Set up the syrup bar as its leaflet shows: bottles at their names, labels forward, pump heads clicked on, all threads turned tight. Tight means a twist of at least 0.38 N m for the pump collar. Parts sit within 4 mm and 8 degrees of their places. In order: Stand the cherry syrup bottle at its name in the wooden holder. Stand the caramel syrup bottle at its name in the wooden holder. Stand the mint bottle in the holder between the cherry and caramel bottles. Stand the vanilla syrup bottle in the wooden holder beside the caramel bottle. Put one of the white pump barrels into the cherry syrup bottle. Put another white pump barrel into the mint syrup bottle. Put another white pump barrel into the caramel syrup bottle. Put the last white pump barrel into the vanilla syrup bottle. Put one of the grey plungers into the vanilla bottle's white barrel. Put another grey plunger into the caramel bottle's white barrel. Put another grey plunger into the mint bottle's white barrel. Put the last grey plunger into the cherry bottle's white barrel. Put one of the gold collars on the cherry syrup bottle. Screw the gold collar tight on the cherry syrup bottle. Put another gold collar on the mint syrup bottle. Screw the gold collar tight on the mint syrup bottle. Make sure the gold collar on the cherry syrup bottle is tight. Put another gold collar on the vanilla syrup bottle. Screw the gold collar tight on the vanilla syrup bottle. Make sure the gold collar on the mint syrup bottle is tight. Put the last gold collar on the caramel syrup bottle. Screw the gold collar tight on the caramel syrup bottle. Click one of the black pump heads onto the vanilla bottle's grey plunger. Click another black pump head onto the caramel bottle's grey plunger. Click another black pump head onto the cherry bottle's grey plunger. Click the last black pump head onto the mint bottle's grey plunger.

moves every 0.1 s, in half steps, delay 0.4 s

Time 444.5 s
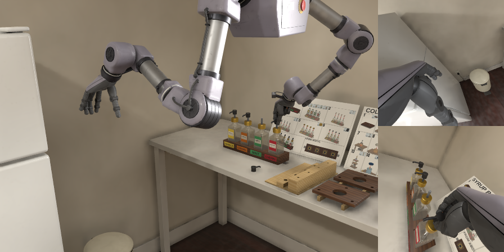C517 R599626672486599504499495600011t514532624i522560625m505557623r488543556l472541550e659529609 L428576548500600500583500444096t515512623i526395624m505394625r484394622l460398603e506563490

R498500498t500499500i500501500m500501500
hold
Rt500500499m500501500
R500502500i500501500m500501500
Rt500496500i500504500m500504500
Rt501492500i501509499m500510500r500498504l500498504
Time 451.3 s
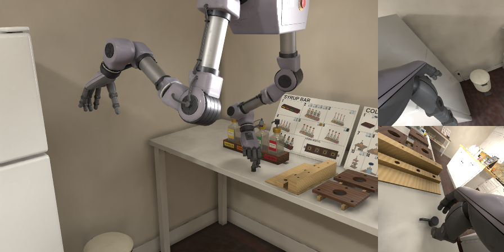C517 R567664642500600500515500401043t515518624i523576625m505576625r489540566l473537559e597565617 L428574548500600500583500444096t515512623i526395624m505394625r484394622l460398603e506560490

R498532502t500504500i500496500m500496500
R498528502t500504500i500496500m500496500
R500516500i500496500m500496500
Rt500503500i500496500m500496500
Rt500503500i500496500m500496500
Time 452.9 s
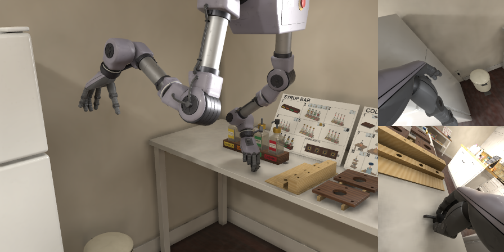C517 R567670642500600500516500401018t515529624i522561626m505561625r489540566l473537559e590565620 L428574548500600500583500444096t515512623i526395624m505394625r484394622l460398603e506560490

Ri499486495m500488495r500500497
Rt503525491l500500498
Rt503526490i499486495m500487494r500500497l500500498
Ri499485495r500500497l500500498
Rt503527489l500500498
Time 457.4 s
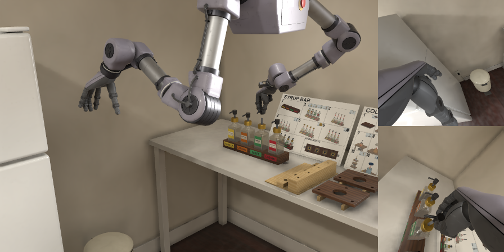C517 R584616688500600499466500594013t516532624i522560625m505560625r488543555l472540551e654528628 L428574548500600500583500444096t515512623i526395624m505394625r484394622l460398603e506560490

R500518502508500512500
R502524500504500509500
R500524500
R500524500
R498522498
R500520500
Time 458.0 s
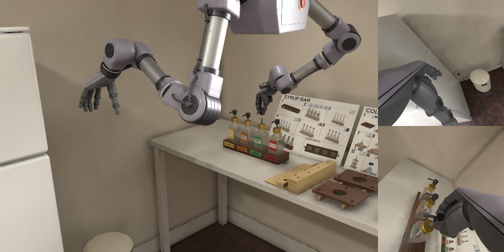C517 R584618689496600502465496594013t516532624i522560625m505560625r488543555l472540551e654530626 L428574548500600500583500444096t515512623i526395624m505394625r484394622l460398603e506560490

R500522500
R502524498
R503526497t503533485
hold
hold
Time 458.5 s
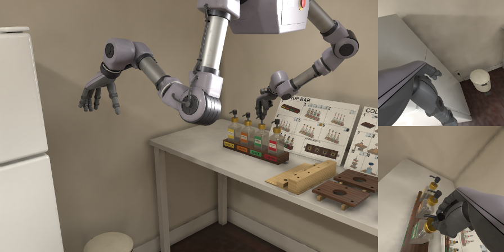C517 R584623689494600503465495594013t516532624i522560625m505560624r488543555l472540551e651535622 L428574548500600500583500444096t515512623i526395624m505394625r484394622l460398603e506560490

hold
R503506497t501518494i499491497m500492497
R503500497t501500500i500499500m500499500
Rt500499500i500501500m500501500
hold
Rt500500499i500501500m500501500
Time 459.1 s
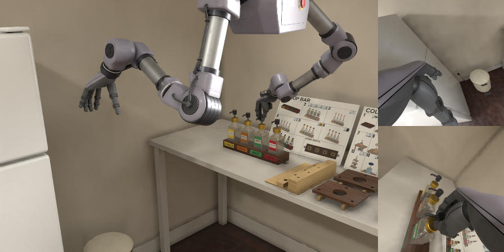C517 R583626689494600503465495594012t516532624i522559625m505559624r488543555l472540551e649537621 L428574548500600500583500444096t515512623i526395624m505394625r484394622l460398603e506560490

Rm500501500
Rt500496500i500505500m500505500
Rt499491501i501510500m500511501r500498504l500499504
Rt499489501i501514500m500515501r500497506
Ri501510500m500510501r500498507l500499504
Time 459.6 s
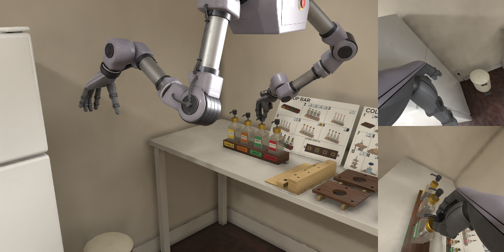C517 R584626688494600503465495594016t516530624i522561625m505561624r488543555l472540551e650536621 L428574548500600500583500444096t515512623i526395624m505394625r484394622l460398603e506560490

Rr500499506l500499504
R500498500i500501500r500499504l500499504
R500482500
R500462500r500500501l500499502
R493454476500496500500r500500501
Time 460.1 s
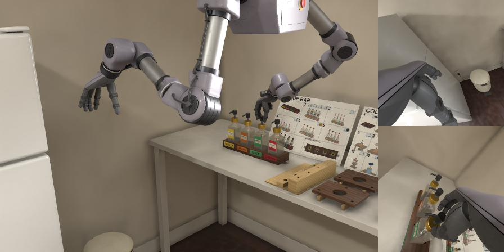C517 R584626688494600503465495594042t515519624i523575625m505576625r489541562l473539555e650536621 L428574548500600500583500444096t515512623i526395624m505394625r484394622l460398603e506560490

R480462442500490498500
R471478411498484498500
R466488396497480497500
R465494390497480495500
R463496389499478496500
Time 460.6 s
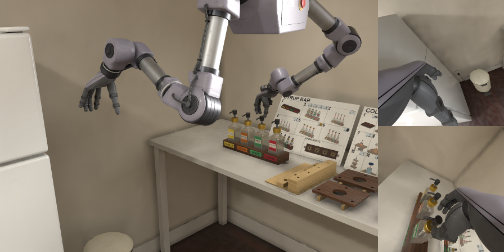C517 R583618685494600503464495593043t515518624i523576625m505576625r489540566l473537559e653531624 L428574548500600500583500444096t515512623i526395624m505394625r484394622l460398603e506560490

R463496391499478496500
R464496394498480498500
R468496405497484497500
R475498427497488497500
R485500456
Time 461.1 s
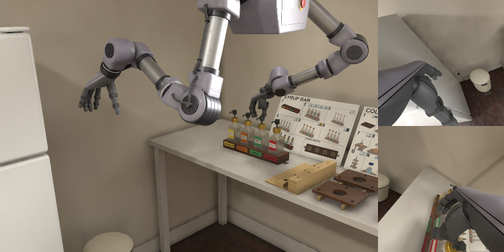C517 R574616658498600501448498585043t515518624i523576625m505576625r489540566l473537559e650536596 L428574548500600500583500444096t515512623i526395624m505394625r484394622l460398603e506560490

R496500483
R500500498
hold
hold
hold
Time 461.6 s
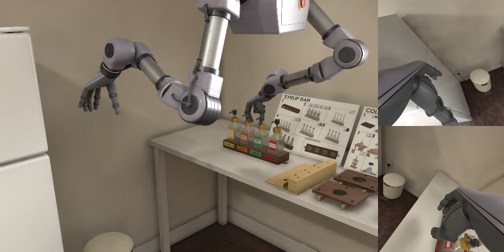C517 R568615639500600500439500579043t515518624i523576625m505576625r489540566l473537559e635537566 L428574548500600500583500444096t515512623i526395624m505394625r484394622l460398603e506560490

hold
hold
hold
hold
hold
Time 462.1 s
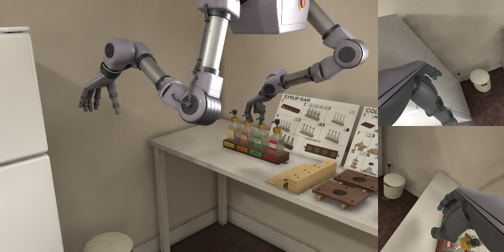C517 R568615639500600500439500579043t515518624i523576625m505576625r489540566l473537559e635537566 L428574548500600500583500444096t515512623i526395624m505394625r484394622l460398603e506560490

hold
hold
hold
hold
hold
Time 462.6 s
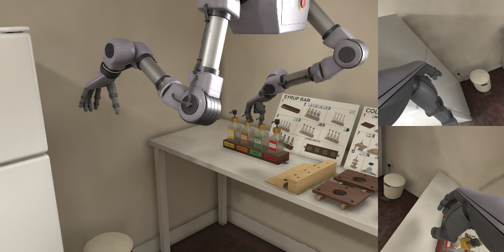C517 R568615639500600500439500579043t515518624i523576625m505576625r489540566l473537559e635537566 L428574548500600500583500444096t515512623i526395624m505394625r484394622l460398603e506560490

done
